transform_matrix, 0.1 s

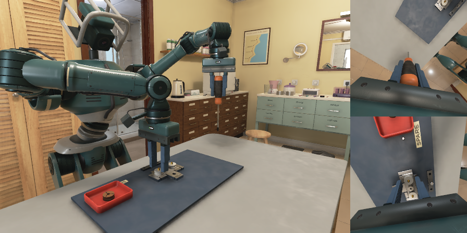R 513 -79 43, 0 0 -100, -100 -1 0, 34. L 507 221 218, 2 0 -100, -91 -41 -2, 29. Base. Camera 905 -434 279, -67 72 -19, 73 68 0
right matrix: 0.014 -1.000 -0.002 0.513 -1.000 -0.014 -0.001 -0.079 0.001 0.002 -1.000 0.043; gripper: 0.034
left matrix: 0.408 -0.913 0.017 0.507 -0.913 -0.408 0.000 0.221 0.007 -0.015 -1.000 0.218; gripper: 0.029
base: 0.000 0.000 0.000

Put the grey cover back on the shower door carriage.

right matrix: 0.014 -1.000 -0.002 0.491 -1.000 -0.014 -0.001 -0.071 0.001 0.002 -1.000 0.057
left gripper: 0.000
